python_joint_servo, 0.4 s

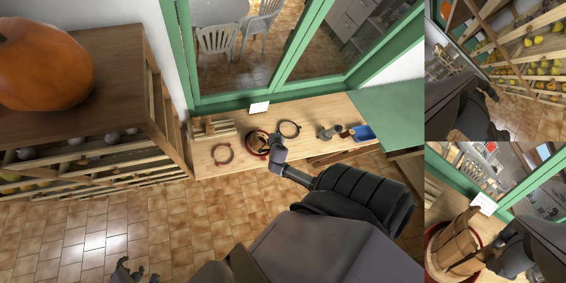R joints -41 29 102 -29 -57 86, 207 -521 183, -8 -21 -97, 60 -79 13, 0, tips 15 34 124, 21 53 126, 5 45 63, -12 43 55, -28 40 51. L joints -54 14 138 -27 -48 51, 230 349 318, 16 7 -98, -89 -42 -17, 34, tips 15 -12 124, 23 -80 125, 5 -43 74, -11 -40 66, -27 -38 60. Torso joints 723. Base. Head -41 68. Camera 203 -38 1010, 28 -25 -93, -66 -75 0
right.servo_j([-0.717, 0.504, 1.784, -0.505, -0.996, 1.509])
right.gripper.move(0.000)
right.move_thumb(0.015, 0.034, 0.124)
right.move_index(0.021, 0.053, 0.126)
right.move_middle(0.005, 0.045, 0.063)
right.move_ring(-0.012, 0.043, 0.055)
right.move_little(-0.028, 0.040, 0.051)
left.servo_j([-0.942, 0.238, 2.405, -0.467, -0.831, 0.884])
left.gripper.move(0.034)
left.move_thumb(0.015, -0.012, 0.124)
left.move_index(0.023, -0.080, 0.125)
left.move_middle(0.005, -0.043, 0.074)
left.move_ring(-0.011, -0.040, 0.066)
left.move_little(-0.027, -0.038, 0.060)
torso.move(0.723)
base.move(0.000, 0.000, 0.000)
head.move(-0.724, 1.187)

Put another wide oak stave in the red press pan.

right.servo_j([-0.704, 0.499, 1.756, -0.512, -0.967, 1.500])
right.move_thumb(0.020, 0.053, 0.118)
right.move_index(0.019, 0.035, 0.117)
right.move_little(-0.028, 0.041, 0.051)
left.servo_j([-0.941, 0.236, 2.405, -0.466, -0.831, 0.882])
left.move_thumb(0.015, -0.013, 0.124)
left.move_index(0.024, -0.080, 0.126)
left.move_middle(0.005, -0.043, 0.073)
left.move_ring(-0.012, -0.040, 0.065)
